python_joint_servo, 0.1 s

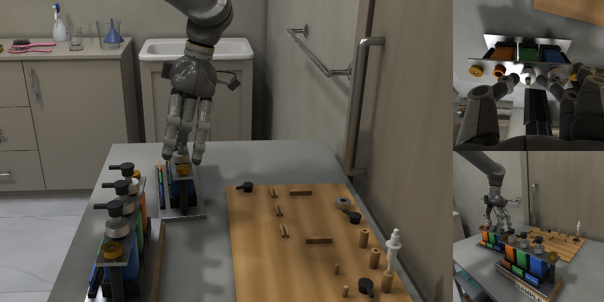R joints -73 47 -45 94 11 84 58, 439 354 140, -24 -12 -96, 39 -92 2, 33, tips 0 -30 176, 30 94 176, 0 26 177, -30 95 176. Torso joints 831. Camera 748 -539 537, -20 89 -42, 98 22 0
arm.servo_j([-1.266, 0.819, -0.788, 1.635, 0.187, 1.472, 1.016])
arm.gripper.move(0.033)
arm.move_thumb(0.000, -0.030, 0.176)
arm.move_index(0.030, 0.094, 0.176)
arm.move_middle(0.000, 0.026, 0.177)
arm.move_ring(-0.030, 0.095, 0.176)
torso.move(0.831)

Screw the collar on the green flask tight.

arm.servo_j([-1.317, 0.783, -0.819, 1.694, 0.222, 1.383, 1.050])
arm.move_index(0.030, 0.102, 0.172)
arm.move_ring(-0.030, 0.103, 0.171)
